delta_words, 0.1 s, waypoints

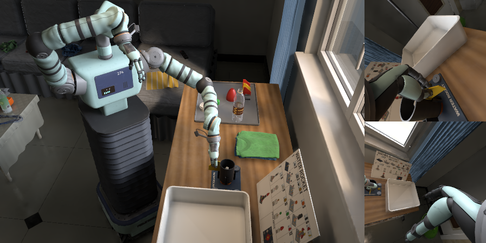R -184 599 1019, 0 100 0, 54 0 -84, 81, tips 13 -10 103, 18 89 104, 3 90 105. L 126 1115 1030, 7 100 3, -7 -2 100, 0, tips 11 -32 104, 17 -43 104, 4 -46 105. Base. Camera 1242, -1 63 77, 100 2 0

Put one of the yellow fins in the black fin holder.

R right 0 tipaway 0 L left 1 down 2 tipaway 0 open 1t502493498i500507497m500502499 B501500500
